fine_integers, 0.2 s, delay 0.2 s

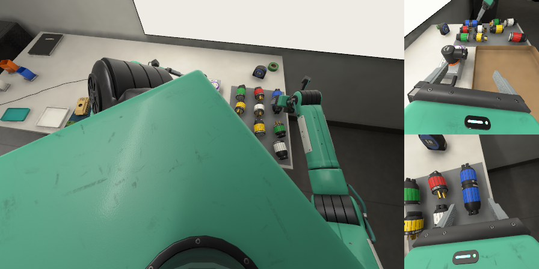R 659 226 70, 35 40 -85, 74 -67 -1, 78. L 262 542 122, 77 -45 -46, -59 -77 -23, 110. Camera 84 54 695, 21 35 -91, 85 -52 0
65899,22606,7023,-25768,-11370,-7359,7800,26246,54163,12246,23660,-9896,15542,11000

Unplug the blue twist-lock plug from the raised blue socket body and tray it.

67605,24379,3515,-25799,-11433,-7410,7800,26273,54164,12237,23662,-9910,15551,11000
